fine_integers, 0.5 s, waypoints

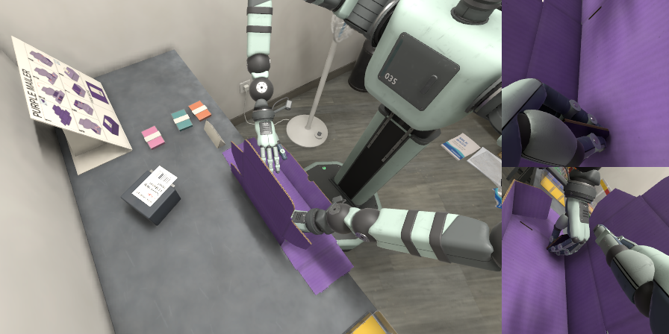R 429 -108 887, 12 26 -96, 42 86 29, 24, tips 47 87 62, 23 121 81, 4 127 88, -15 122 82. L 482 78 795, 14 4 -99, -57 82 -5, 0, tips 11 -32 104, 17 -40 104, 4 -42 106, -11 -43 102. Base. Camera 689 197 1510, -27 -43 -86, -85 53 0
42902,-10847,88651,6896,29722,4446,2372,4656,8738,6236,2268,12077,8104,361,12662,8822,-1492,12168,8220,48158,7850,79481,-9074,28590,-40,0,1109,-3179,10359,1727,-4003,10426,358,-4155,10557,-1081,-4301,10211,0,0,0

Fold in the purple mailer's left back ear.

47624,-7533,90836,10037,27272,6716,2433,4616,8694,6243,2262,12069,8099,389,12831,8621,-1492,12121,8155,47929,8101,78411,-9072,28678,93,0,1907,-6973,7846,1498,-1965,9175,449,-2812,9762,-950,-3723,9943,-11,1,-1
